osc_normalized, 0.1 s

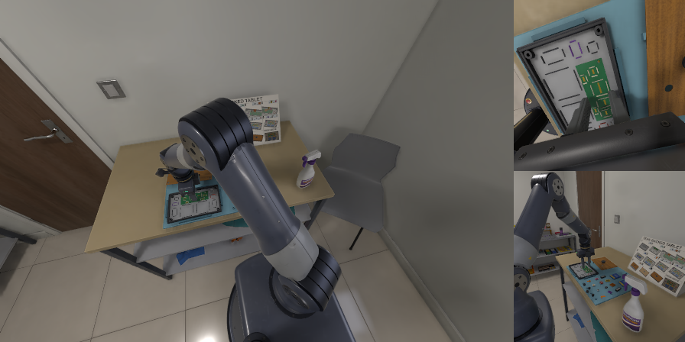R 462 292 41, 0 0 -100, 100 0 0, 32. Base. Camera 15 136 675, 61 -16 -77, -25 -97 0

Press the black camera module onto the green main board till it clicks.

[0.002, -0.080, 0.043, 0.000, 0.000, -0.011, 0.59, 0.000, 0.000, 0.000]
